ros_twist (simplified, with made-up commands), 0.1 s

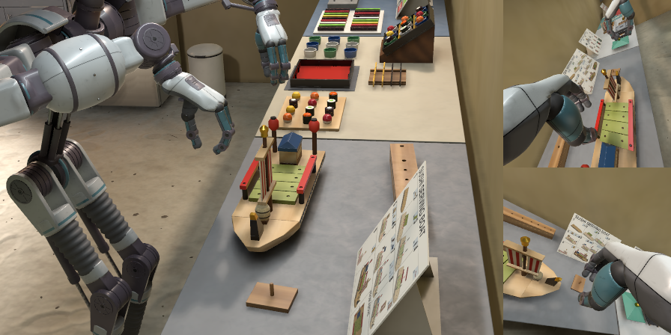R 558 -301 341, 0 0 -100, 100 -7 0, 36, tips 21 30 153, 34 86 155, 9 86 154. L 573 117 358, 3 -3 -100, -66 75 -4, 50, tips 22 -23 153, 34 -93 154, 9 -93 154. Base. Camera 1179 -1624 1000, -33 83 -45, 94 34 -6

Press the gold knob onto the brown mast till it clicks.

right_twist: {linear: {x: 0.000, y: 0.000, z: 0.000}, angular: {x: 0.00, y: 0.00, z: 0.00}}
right_gripper: {position: 0.036}
right_thumb: {thumb_x: 0.000, thumb_y: 0.000, thumb_z: 0.000}
right_index: {index_x: 0.000, index_y: 0.000, index_z: 0.000}
right_middle: {middle_x: 0.000, middle_y: 0.000, middle_z: 0.000}
left_twist: {linear: {x: -0.024, y: 0.133, z: 0.000}, angular: {x: -0.01, y: 0.00, z: 0.14}}
left_gripper: {position: 0.050}
left_thumb: {thumb_x: 0.000, thumb_y: 0.000, thumb_z: 0.000}
left_index: {index_x: 0.000, index_y: 0.000, index_z: 0.000}
left_middle: {middle_x: 0.000, middle_y: 0.000, middle_z: 0.000}
cmd_vel: {linear: {x: 0.000, y: 0.000}, angular: {z: 0.00}}
